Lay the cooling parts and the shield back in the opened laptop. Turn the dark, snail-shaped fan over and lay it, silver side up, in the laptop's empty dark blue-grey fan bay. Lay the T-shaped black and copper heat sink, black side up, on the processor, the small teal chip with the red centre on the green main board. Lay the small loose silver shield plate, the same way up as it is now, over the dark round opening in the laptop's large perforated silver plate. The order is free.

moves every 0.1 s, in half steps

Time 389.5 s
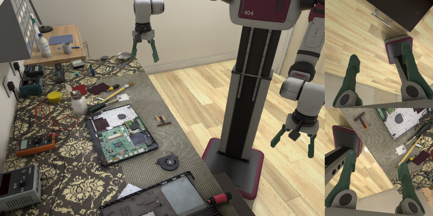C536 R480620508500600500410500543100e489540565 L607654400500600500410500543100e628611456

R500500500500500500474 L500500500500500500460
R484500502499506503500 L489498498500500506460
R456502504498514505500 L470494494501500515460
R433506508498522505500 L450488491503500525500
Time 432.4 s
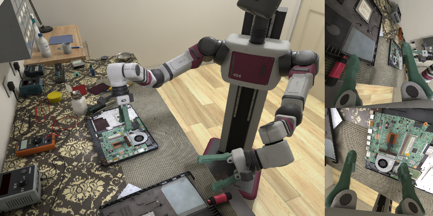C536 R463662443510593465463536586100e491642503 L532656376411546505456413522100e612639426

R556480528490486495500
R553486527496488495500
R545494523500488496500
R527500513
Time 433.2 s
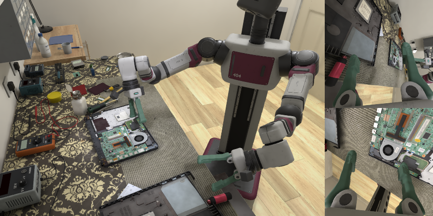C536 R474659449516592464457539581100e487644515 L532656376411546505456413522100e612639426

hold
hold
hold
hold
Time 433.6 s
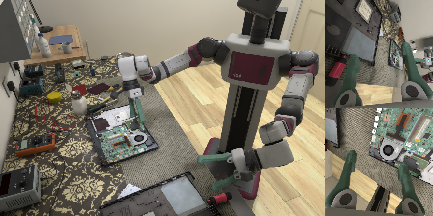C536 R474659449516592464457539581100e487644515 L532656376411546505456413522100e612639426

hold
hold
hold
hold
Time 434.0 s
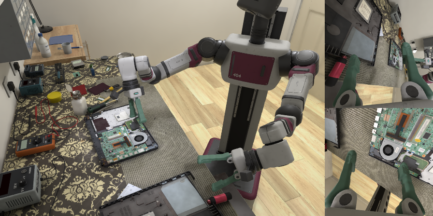C536 R474659449516592464457539581100e487644515 L532656376411546505456413522100e612639426

done
